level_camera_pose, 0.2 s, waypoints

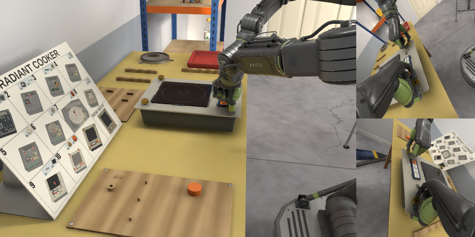R 197 441 1072, -1 100 1, -68 0 -73, 7, tips 15 31 106, 18 62 108, 7 43 69, -10 40 62, -21 40 56. L 155 439 865, -1 100 0, -6 0 -100, 7, tips 18 -30 107, 21 -62 109, 6 -44 68, -10 -40 60, -21 -39 55. Base. Camera 506, 0 47 88, 100 0 0
R549610518499600501432500427007t500500500i500500500m500500500r500500500l500500500 L539610466499600500494500400007t500500500i500500500m500500500r500500500l500500500 B500500500

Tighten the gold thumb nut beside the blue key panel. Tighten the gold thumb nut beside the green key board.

R549610518500600501418500442000t504512494i503486493m500500497r500500497l500500498 L539610466499600500474499403000t501484491i501519488m500500499r500499497l500500498 B501500500
